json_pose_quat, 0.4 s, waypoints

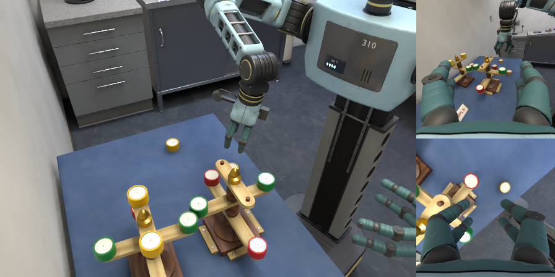R 445 -100 232, 7 -15 -99, -88 -47 1, 50, tips 19 -34 131, 19 33 131, -19 33 131, -19 -33 131. L 498 278 331, 16 -99 -7, -98 -15 -13, 112, tips 19 66 131, 19 -66 131, -19 -66 131, -19 66 131. Base. Camera 955 352 808, -51 -57 -65, -74 67 -1
{"right": {"position": [0.445, -0.100, 0.232], "rotation": [0.048, 0.855, -0.512, 0.070], "gripper": 0.050, "thumb": [0.019, -0.034, 0.131], "index": [0.019, 0.033, 0.131], "middle": [-0.019, 0.033, 0.131], "ring": [-0.019, -0.033, 0.131]}, "left": {"position": [0.498, 0.278, 0.331], "rotation": [0.408, 0.523, -0.511, 0.547], "gripper": 0.112, "thumb": [0.019, 0.066, 0.131], "index": [0.019, -0.066, 0.131], "middle": [-0.019, -0.066, 0.131], "ring": [-0.019, 0.066, 0.131]}, "base": [0.000, 0.000, 0.000]}

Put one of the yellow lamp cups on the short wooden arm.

{"right": {"position": [0.428, -0.120, 0.200], "rotation": [0.037, 0.951, -0.290, 0.100], "gripper": 0.051, "thumb": [0.019, -0.033, 0.131], "middle": [-0.019, 0.032, 0.131]}, "left": {"position": [0.497, 0.278, 0.331], "rotation": [0.407, 0.523, -0.511, 0.547]}}
